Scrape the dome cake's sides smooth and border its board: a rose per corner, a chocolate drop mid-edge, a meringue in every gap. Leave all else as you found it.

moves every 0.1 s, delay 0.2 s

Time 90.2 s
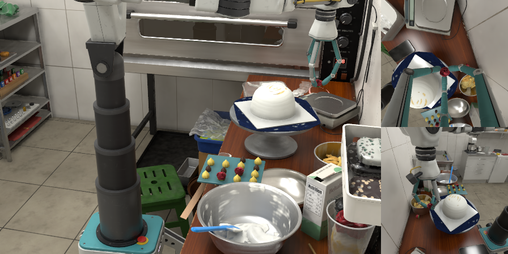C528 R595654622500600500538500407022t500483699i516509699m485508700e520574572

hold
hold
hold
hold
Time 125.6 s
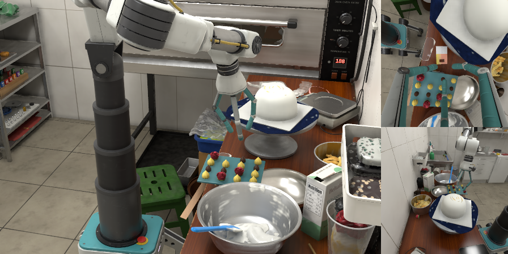C528 R529674574519597512585490449042t500474700i524514700m475515700e472569496

R490502479498503504500t500504500i495497499m505497499e485498493
R490503479498503504500t500503499i496498499m503498499e486495493
R491503479498503504500t500501500i499500500m501500500e486496493
R490503479498503504500t500502500i497499500m503498500
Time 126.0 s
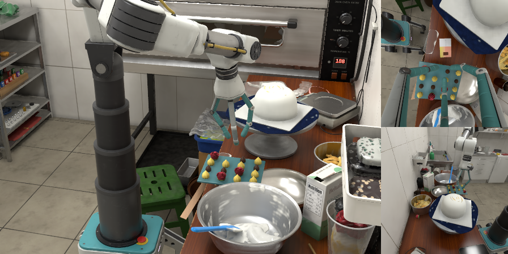C528 R526675567515598510584493446034t500476699i520512699m480512699e467569494

R490502479498503504500t500499501i501501501m499501501
R490502479497503504500
R490502480497503504500m498501501
R490502479497503504500
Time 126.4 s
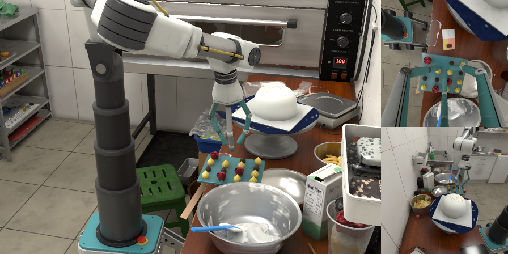C528 R523676559511599507582495444031t500478699i519511699m481511699e463568492

R490502479498503504500
R490502479498503504500
R490503479498503504500
R490503479497503504500
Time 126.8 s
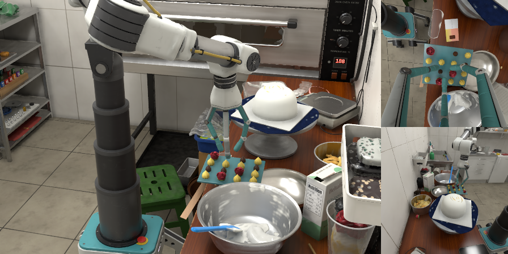C528 R520677552507600504581497441033t500477699i520512699m480512700e459568490

R490503479497503503500
R490503480497503503500
R492507484498502503500
R494511489
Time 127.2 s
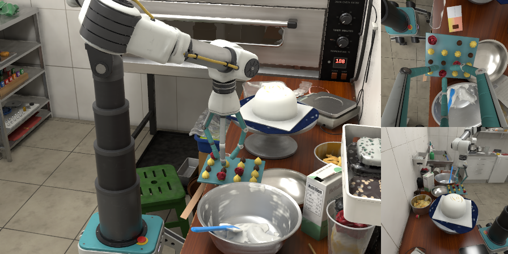C528 R516678544503600501579499438033t500477699i520512699m480512700e455568489

R497510495
hold
hold
R499499501
